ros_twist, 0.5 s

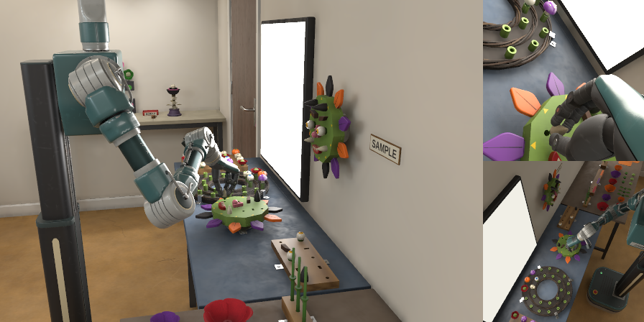R 409 101 107, -1 -1 -100, 87 50 -1, 7, tips 16 35 124, 24 56 125, 5 57 126, -10 42 56, -22 41 51. Base. Camera 198 -1295 626, 18 94 -28, 98 -19 -1

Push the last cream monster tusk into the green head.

twist: {linear: {x: -0.002, y: 0.003, z: -0.005}, angular: {x: -0.02, y: 0.00, z: 0.00}}
gripper: {position: 0.000}
thumb: {thumb_x: 0.000, thumb_y: 0.000, thumb_z: 0.000}
index: {index_x: 0.000, index_y: 0.000, index_z: 0.000}
middle: {middle_x: 0.000, middle_y: 0.000, middle_z: 0.000}
ring: {ring_x: -0.001, ring_y: 0.003, ring_z: -0.002}
little: {little_x: 0.000, little_y: 0.000, little_z: 0.000}
cmd_vel: {linear: {x: 0.000, y: 0.000}, angular: {z: 0.000}}
